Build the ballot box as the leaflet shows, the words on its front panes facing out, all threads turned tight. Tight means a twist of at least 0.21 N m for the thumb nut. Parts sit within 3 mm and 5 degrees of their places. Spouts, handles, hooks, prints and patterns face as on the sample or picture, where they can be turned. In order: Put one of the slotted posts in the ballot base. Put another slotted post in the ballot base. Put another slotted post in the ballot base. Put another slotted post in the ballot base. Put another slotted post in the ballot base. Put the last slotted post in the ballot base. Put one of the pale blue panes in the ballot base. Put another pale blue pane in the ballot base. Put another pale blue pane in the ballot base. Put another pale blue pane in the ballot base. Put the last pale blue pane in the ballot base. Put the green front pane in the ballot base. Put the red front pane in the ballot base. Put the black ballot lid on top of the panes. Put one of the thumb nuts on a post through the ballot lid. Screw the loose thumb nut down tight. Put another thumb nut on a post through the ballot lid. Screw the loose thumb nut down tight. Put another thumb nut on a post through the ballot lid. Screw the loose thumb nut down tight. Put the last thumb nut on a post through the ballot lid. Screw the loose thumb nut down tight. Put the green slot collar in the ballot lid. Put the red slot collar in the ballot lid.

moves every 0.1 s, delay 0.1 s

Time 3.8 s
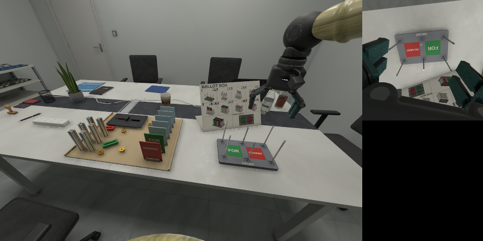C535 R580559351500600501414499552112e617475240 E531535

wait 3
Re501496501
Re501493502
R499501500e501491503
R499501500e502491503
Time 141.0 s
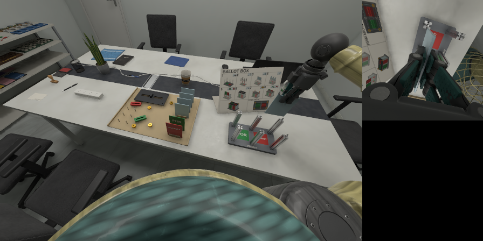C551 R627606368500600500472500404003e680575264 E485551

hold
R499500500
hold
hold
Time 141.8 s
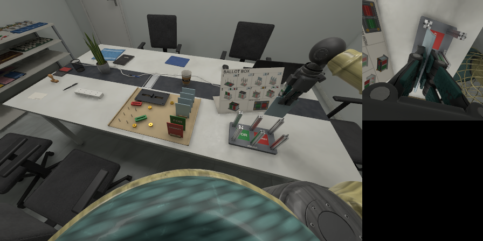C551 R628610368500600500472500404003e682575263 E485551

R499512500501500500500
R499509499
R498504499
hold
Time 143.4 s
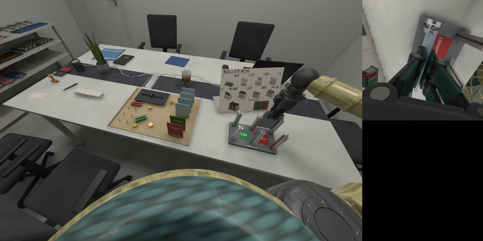C551 R628638368500600501472501404003e682576261 E485551

R499519499
R499513499
R499509500
R499507500
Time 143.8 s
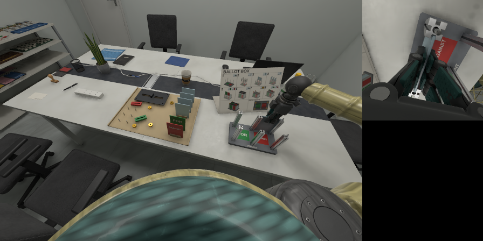C551 R628645368500600501472501404003e682576261 E485551

hold
hold
hold
R500501499500500501522
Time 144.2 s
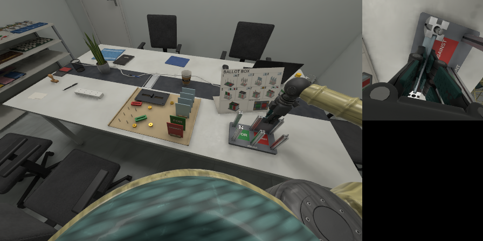C551 R629646369501600501472501404003e682576262 E485551

hold
hold
hold
hold
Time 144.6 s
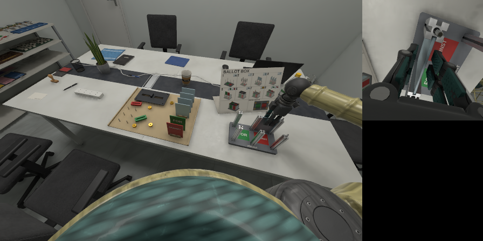C551 R628647368500600501472501404028e682576261 E485551

hold
R499493500
R499485500
R499474500
R498465500e500497501
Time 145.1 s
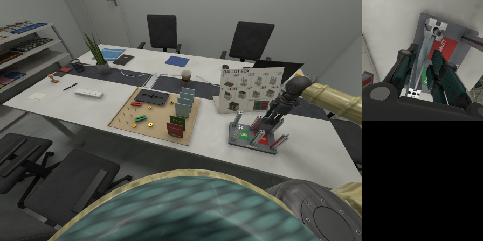C551 R628642368500600501472501404028e681576260 E485551

R496462501
R491466502499500499500
R480477504
R469488507
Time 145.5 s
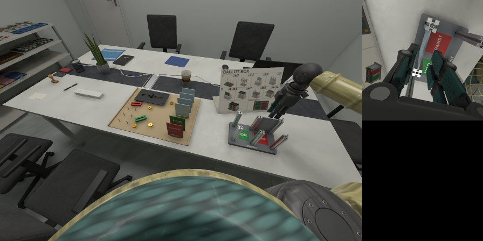C551 R625627369500600501472501404028e681575264 E485551

R459496511
R452499512
R448501512
R448502512
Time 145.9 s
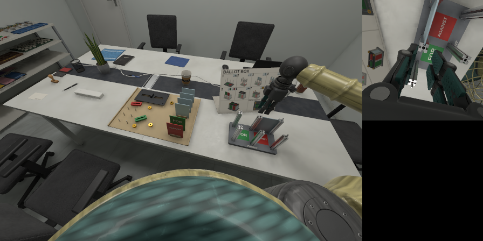C551 R607626374501600501472501404028e678575281 E485551

R450502513
R450501513
R449501513
R447501513e480501548
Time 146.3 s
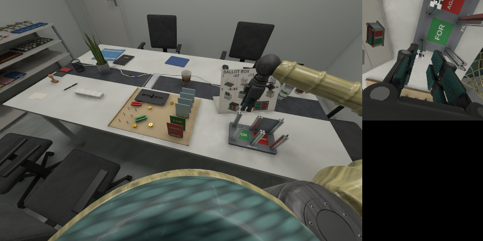C551 R585626380501600500472501404028e672573302 E485551

R448500512
R449501512
R449500513
R449501513e469500545
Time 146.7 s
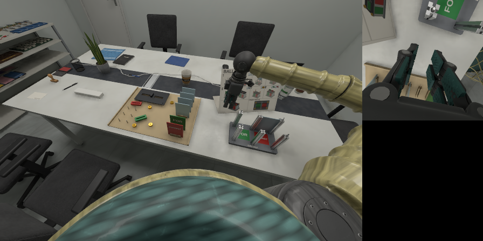C551 R562626386500600500472501404028e660572322 E485551

R448501512500499500500e466503545
R449501512e465502542
R448501513e464500540
R449501513e463499537
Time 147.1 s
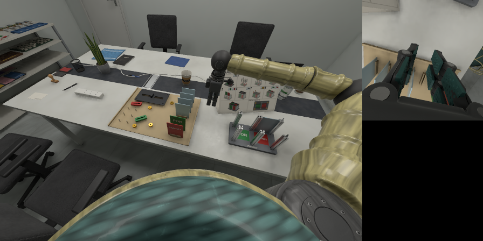C551 R540628392501600500473500404028e645573341 E485551

R448501513e461500536
R449501513e461501533
R451501512e461500530
R455502511e463501526
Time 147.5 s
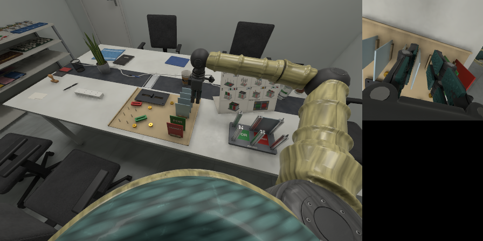C551 R517628398500600500473500404028e627573357 E485551

R465507508
R475513506
R488514503
R496512501
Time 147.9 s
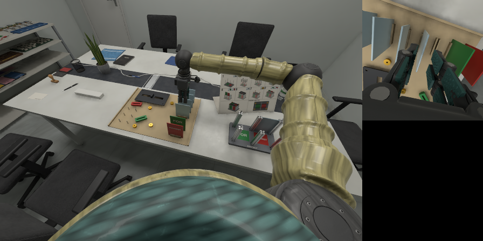C551 R503633401501600500473500404028e617575363 E485551

R499507499
hold
hold
hold
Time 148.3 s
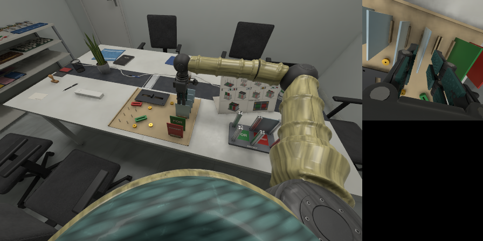C551 R503635401500600500473500404028e616576363 E485551

hold
R500500500
R501500500
R501500500
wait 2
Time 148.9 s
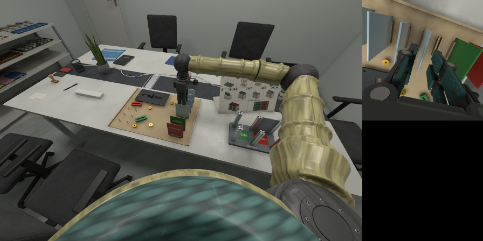C551 R503635402500600500473500404028e617576363 E485551

R500503500
R500508501
R501515502e500508500
R501520502e499513500
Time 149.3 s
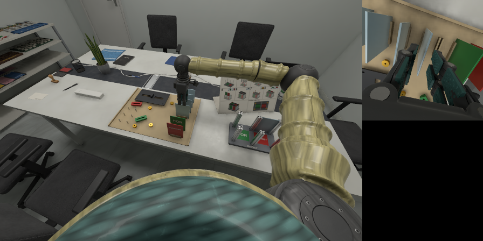C551 R504638402500600500473500404028e617576363 E485551

R501522501
R500520500
R499517499500501500500
R499510500
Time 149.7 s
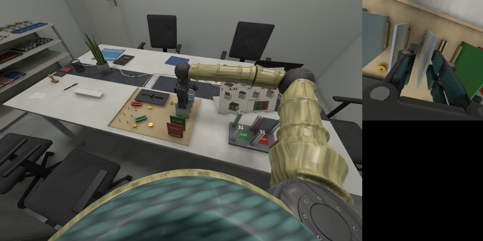C551 R504647402500600500472500404028e617580363 E485551

R500505500
hold
hold
R499499500500500500472
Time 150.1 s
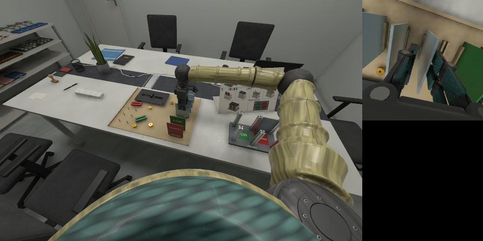C551 R504649402500600500472500404028e617581363 E485551

hold
hold
hold
hold
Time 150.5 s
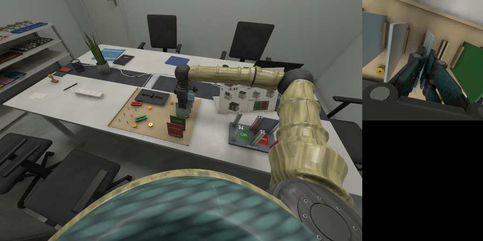C551 R504649403500600500472500404003e616581363 E485551

hold
hold
hold
R500497500
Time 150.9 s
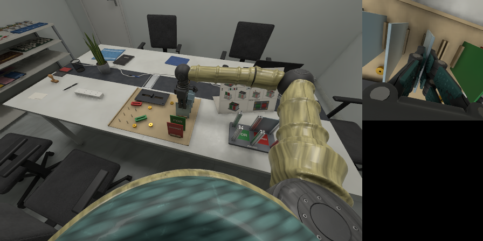C551 R504649403500600500472500404003e616581363 E485551

R500493500
R500491500
R500491499e500499500
R499489499e500500500
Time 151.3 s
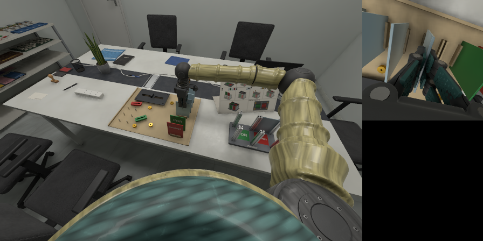C551 R504645402500600500472500404003e617579363 E485551

R499484500
R500473500
R500463500e501485500
R499453500e500482500
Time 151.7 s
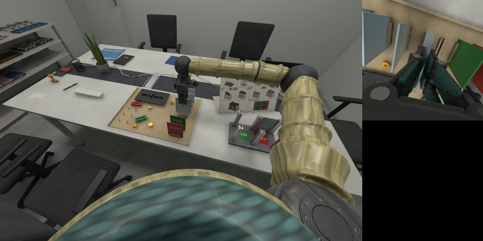C551 R504634403500600500472500404003e617575363 E485551

R501447500e499478500
R506446498e504478497
R512447496e510478493
R524455493e519482487
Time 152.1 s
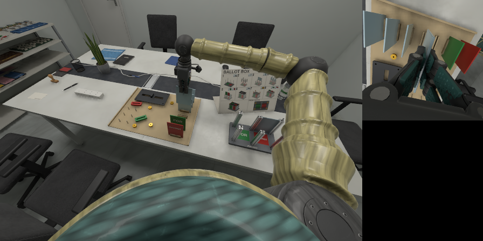C551 R507611402500600500472500404003e619566361 E485551

R536463491e528489481
R545475488e535494475
R550486487e540499470
R552494486e542502466
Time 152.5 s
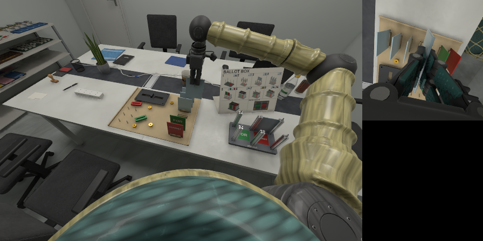C551 R525599397500600501472500404003e634562351 E485551

R553498485500500499500e540503464
R553500485e541508461
R553500485
R554501485
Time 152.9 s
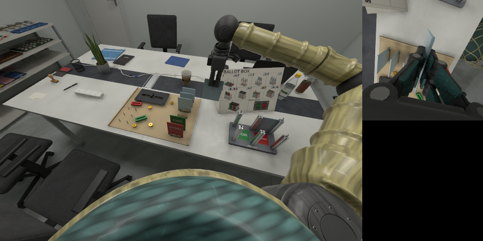C551 R549599390500600501472501404003e652565333 E485551

R553500486500500499500
R552500486
R552500486
R553499485
